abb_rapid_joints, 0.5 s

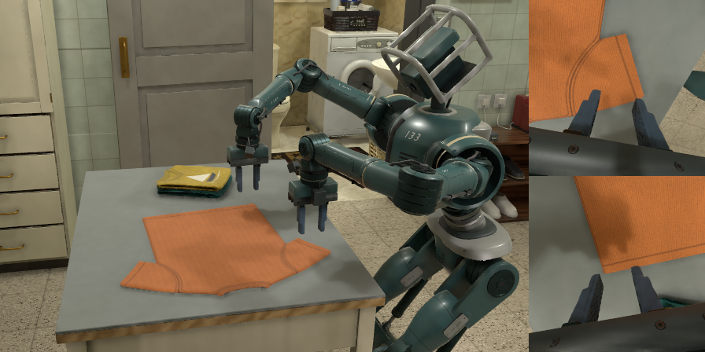R joints 119 23 -124 82 -59 75 -51, 522 -135 72, -1 0 -100, 99 13 -1, 38. L joints 104 44 -95 112 -78 91 -15, 412 160 74, 0 0 -100, -99 -13 0, 42. Torso joints 262. Base. Camera 780 1412 709, -18 -92 -36, -98 19 1
T_ROB_R: MoveAbsJ [119.1,23.1,-123.8,82.0,-59.5,75.2,-50.6], vmax, fine, tool0;
T_ROB_R: g_MoveTo 37.7;
T_ROB_L: MoveAbsJ [104.3,44.0,-94.9,111.8,-78.3,90.7,-15.3], vmax, fine, tool0;
T_ROB_L: g_MoveTo 42.0;
Set_torso [261.5];
Set_base [0.0,0.0,0.0];

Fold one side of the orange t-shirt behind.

T_ROB_R: MoveAbsJ [117.5,22.8,-125.5,82.6,-60.1,72.3,-50.2], vmax, fine, tool0;
T_ROB_R: g_MoveTo 33.7;
T_ROB_L: MoveAbsJ [101.9,44.2,-96.2,112.6,-81.1,88.5,-14.9], vmax, fine, tool0;
T_ROB_L: g_MoveTo 39.0;
Set_torso [262.9];
Set_base [0.0,0.1,0.0];
